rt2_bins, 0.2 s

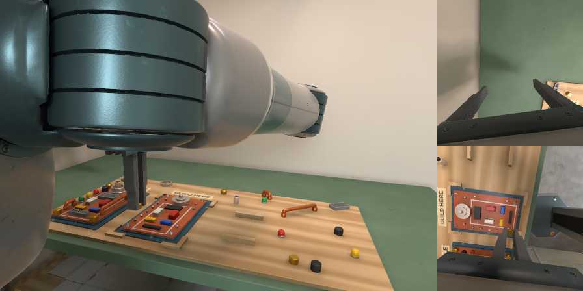R 424 -82 77, 0 -1 -100, -99 17 0, 17. L 804 276 112, 0 0 -100, 8 -100 0, 128. Base. Camera -135 -332 328, 97 13 -20, 14 -99 3

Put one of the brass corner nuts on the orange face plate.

0 127 135 112 129 128 134 255 128 128 128 128 128 128 0 128 128 128
